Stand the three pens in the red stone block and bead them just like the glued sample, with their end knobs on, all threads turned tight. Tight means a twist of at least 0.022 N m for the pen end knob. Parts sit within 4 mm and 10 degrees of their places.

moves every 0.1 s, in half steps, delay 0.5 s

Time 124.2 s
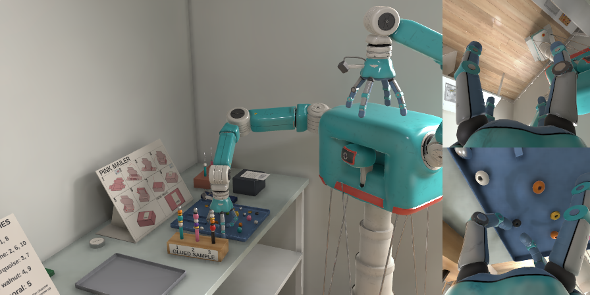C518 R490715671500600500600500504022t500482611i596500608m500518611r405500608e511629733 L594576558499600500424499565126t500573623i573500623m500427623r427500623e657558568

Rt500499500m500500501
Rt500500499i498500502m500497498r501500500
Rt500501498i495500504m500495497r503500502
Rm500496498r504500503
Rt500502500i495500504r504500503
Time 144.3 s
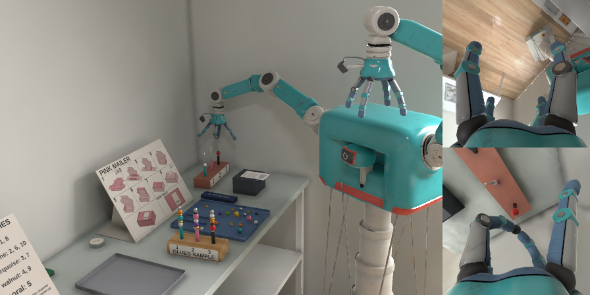C518 R485673827492600501520501598012t500487611i588500616m500513611r414500616e550603790 L593576558499600500424499565126t500573623i573500623m500427623r427500623e657558568

R502512501
R501522503
R501522503
R501516503
R502512501
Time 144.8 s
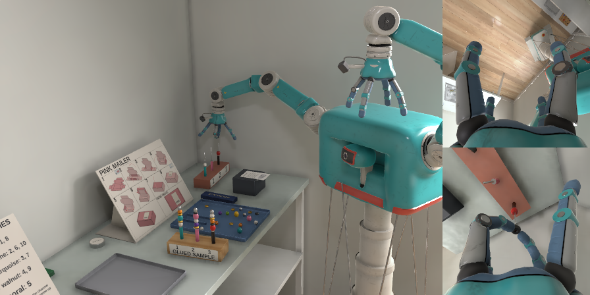C518 R485673827492600501520500598012t500487611i588500616m500513611r414500616e549603790 L594576558499600500424499565126t500573623i573500623m500427623r427500623e657558568

R502508501
R500504500
hold
hold
R502498501
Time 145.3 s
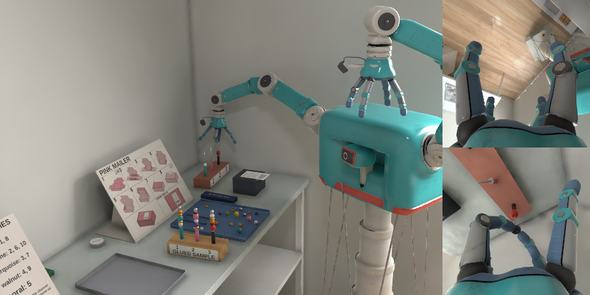C518 R485678828492600501520500598012t500487611i588500616m500513611r414500616e548604790 L594576558499600500424499565126t500573623i573500623m500427623r427500623e657558568

hold
hold
hold
hold
R500506500
R500518500
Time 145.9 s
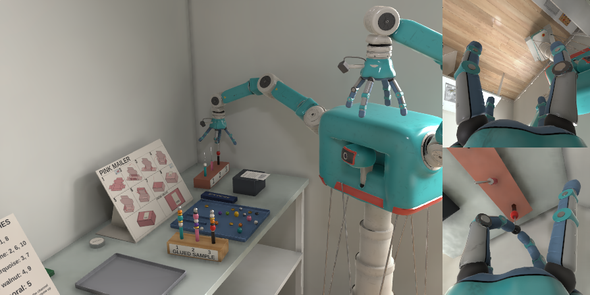C518 R485679827492600501520500598012t500487611i588500616m500513611r414500616e548605790 L594576558499600500424499565126t500573623i573500623m500427623r427500623e657558568

R498534499
R496542499
R497538501
R498526499
R500510500
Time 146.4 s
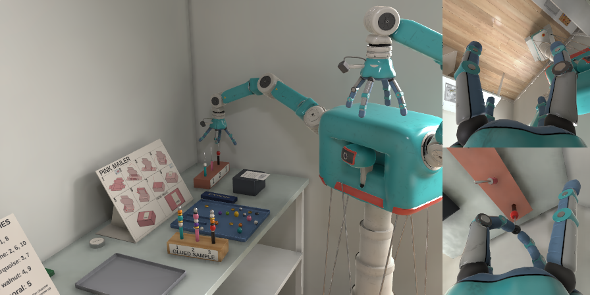C518 R485680827492600501520500598012t500487611i588500616m500513611r414500616e548605790 L594575558499600500424499565126t500573623i573500623m500427623r427500623e657558568

hold
hold
hold
R500498500t500501499i502500499m500499499
Rt500500499i501500500m500499500
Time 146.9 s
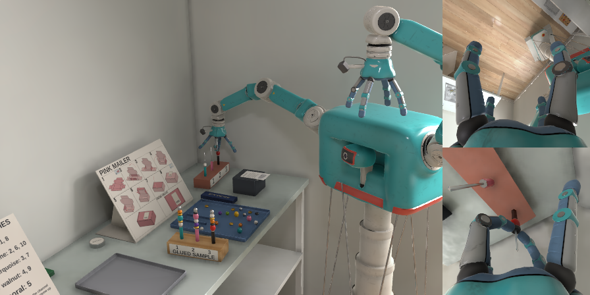C518 R484689827492600501520500598012t500487611i588500616m500513611r414500616e545610789 L594576558499600500424499565126t500573623i573500623m500427623r427500623e657558568

Rt500498500m500502500
Rt500497500m500503500
Rt500495501i501500499m500506500r499500499
Ri505500496r494500496
Ri507500494r492500494
Ri507500495r492500494
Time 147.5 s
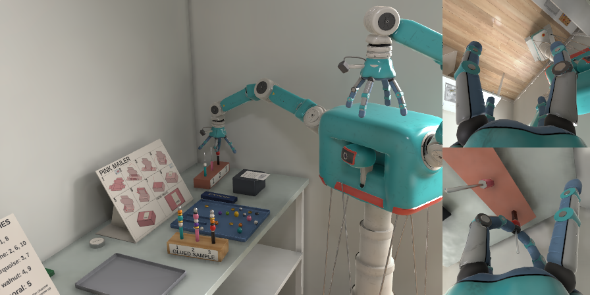C518 R484690827492600501520500598012t500487610i588500615m500513611r414500616e545610789 L594576558499600500424499565126t500573623i573500623m500427623r427500623e657558568

R502494501t500499500i505500496
R502486501r497500497
R500466500i504500496r498500498
R500436500
R502420494t500501500i503500497m500499500
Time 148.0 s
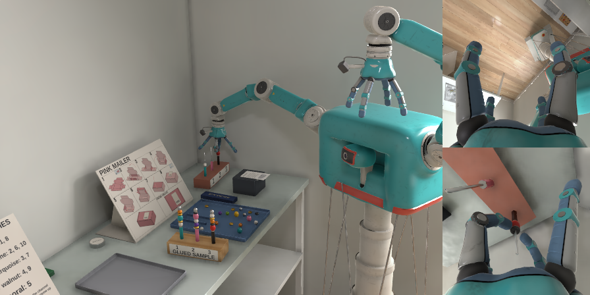C518 R484690827492600501520500598023t500482611i589500615m500518611r409500612e545610789 L594576558499600500424499565126t500573623i573500623m500427623r427500623e657558568

R502420486501502498500
R505444460501504498500
R508472425498508499500
R512490394498510499500
R514496374499514497500
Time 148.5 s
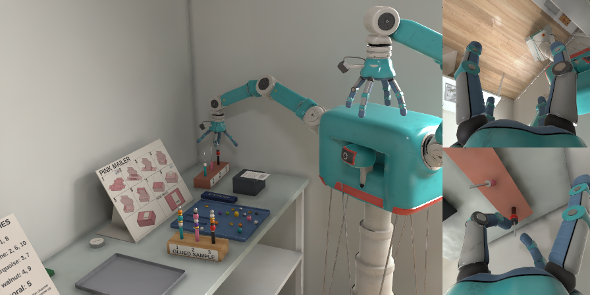C518 R484680827492600502520500598024t500481611i595500610m500519611r404500609e547607789 L594575558499600500424499565126t500573623i573500623m500427623r427500623e657558568

R515498366499516497500e525476500
R515500364499518497500
R516504362499520497500
R518506363497520497500
R515512364497520497500
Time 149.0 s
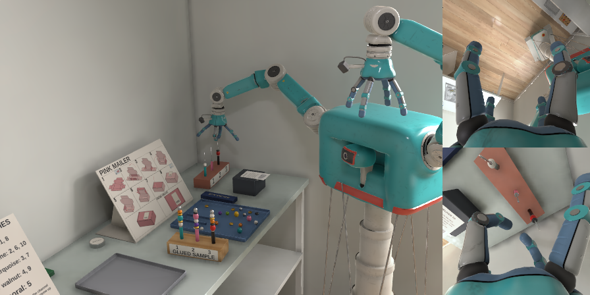C518 R486670809493600502527500596022t500482611i596500609m500518611r404500609e555596790 L594575558499600500424499565126t500573623i573500623m500427623r427500623e657558568

R515518366499520497500
R515526366499520497500
R516532368497520497500
R515538370497520497500
R515544372499518497500
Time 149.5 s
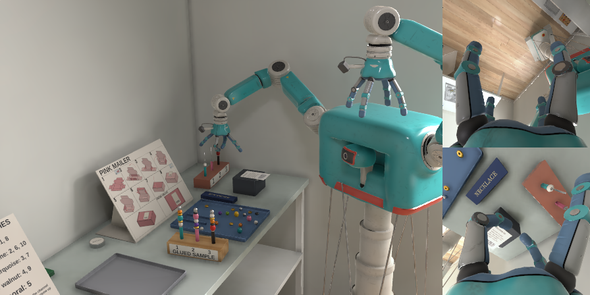C518 R490671771496600502542500591022t500482611i596500608m500518611r404500609e558592789 L594576558499600500424499565126t500573623i573500623m500427623r427500623e657558568

R513550376498518499500
R513556378498518499500e424582443
R514560380498516499500
R513564382498514499500
R515568389498510499500
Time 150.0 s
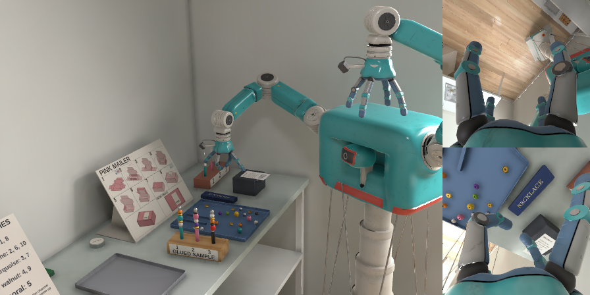C518 R493680735498600501558500582022t500482611i596500608m500518611r404500609e544604786 L594575558499600500424499565126t500573623i573500623m500427623r427500623e657558568

R513566397498506499500
R511554415500504500500
R508536444500504500500
R506518470
hold
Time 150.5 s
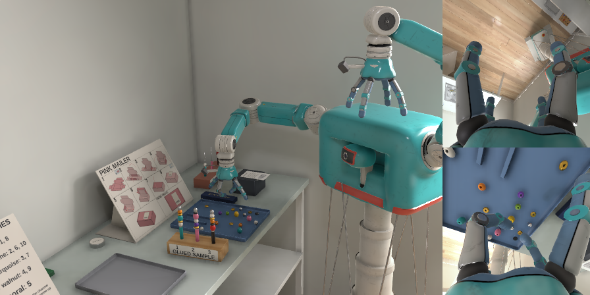C518 R496697703500600500569500573022t500482611i596500608m500518611r404500609e524627771 L594576558499600500424499565126t500573623i573500623m500427623r427500623e657558568

hold
hold
R500498500
hold
hold
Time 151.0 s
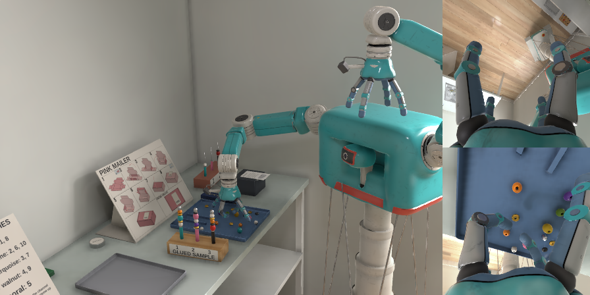C518 R498708686500600500571500570022t500482611i596500608m500518611r404500609e517641755 L594576558499600500424499565126t500573623i573500623m500427623r427500623e657558568

hold
R502510501
R501524498
R501538498
R500542500
R502534501
R502520501t500504500m500496500
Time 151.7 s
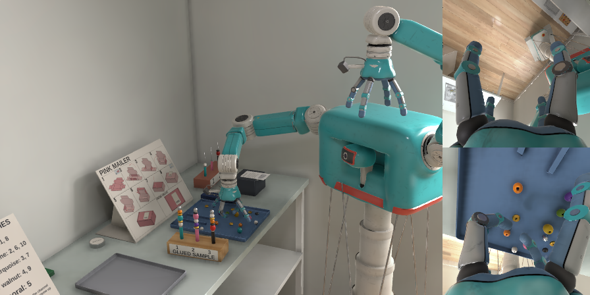C518 R498709686500600500571500570022t500482611i596500608m500518611r404500609e517641754 L594576558499600500424499565126t500573623i573500623m500427623r427500623e657558568

Rm500495500
Rt500504500
R501502503t500504501m500496501
Rt500502501
Rt500500499i499500501m500498498r501500501
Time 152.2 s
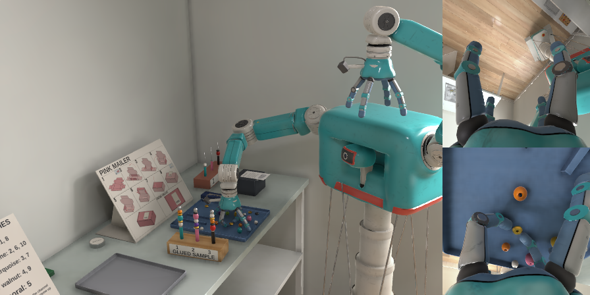C518 R498718685500600500571500570022t500483611i596500608m500518611r404500609e517646753 L594576558499600500424499565126t500573623i573500623m500427623r427500623e657558568

Rt500501498i497500503m500495497r503500503
Ri495500504r505500504
Rt500503499i495500504m500495498r505500504
Ri495500504r505500504
Ri495500504r505500504
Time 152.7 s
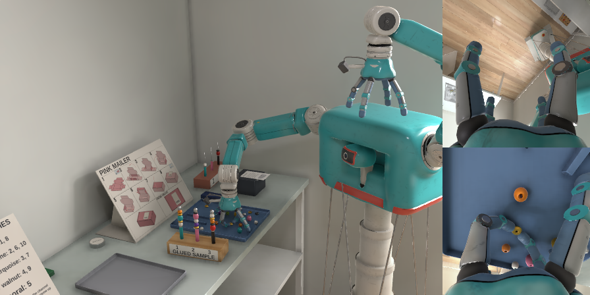C518 R498718685500600500571500570012t500487611i596500608m500513611r404500609e517646753 L594576558499600500424499565126t500573623i573500623m500427623r427500623e657558568

Rt500502499i496500503m500497498r504500503
R502500501t500501499i499500501m500499499r501500500
Rt500499500i500500499m500501500r499500499
R502498501t500497500m500502500
R502496501t500496500m500503500
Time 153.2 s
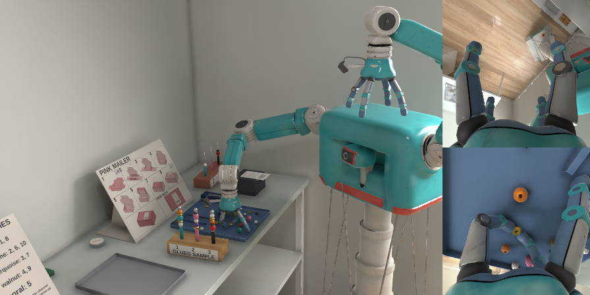C518 R498719685500600500571500570011t500487610i593500611m500512610r407500612e517646753 L594576558499600500424499565126t500573623i573500623m500427623r427500623e657558568

R501492503i499500501
R499490504t500499500i500500501
R499498502i501500500m500502500r499500500
R500506500t500504501i503500498m500497501r497500498
R502506501t500504501m500496501
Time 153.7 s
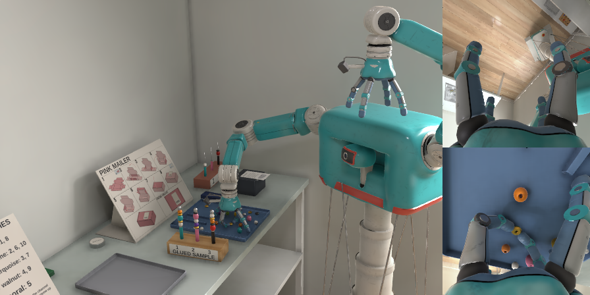C518 R498719685500600500571500570015t500485610i593500610m500514610r407500611e517646753 L594576558499600500424499565126t500573623i573500623m500427623r427500623e657558568

Rt500504501
hold
Rt500501499i499500501m500498498
Rt500502498i496500503m500495497r503500503
Ri494500505r506500505
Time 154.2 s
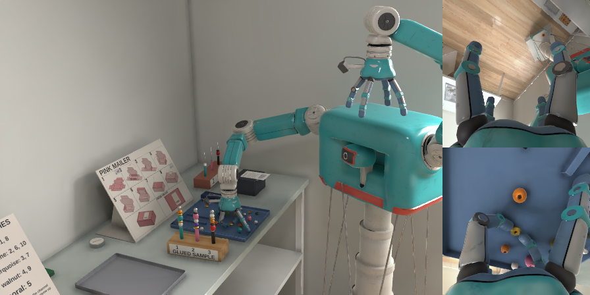C518 R498719685500600500571500570016t500485610i596500609m500515610r405500609e517646753 L594575558499600500424499565126t500573623i573500623m500427623r427500623e657558568

Rt500503499r507500505
Ri495500504r506500505
hold
hold
R501492503t500502499i495500504r505500504
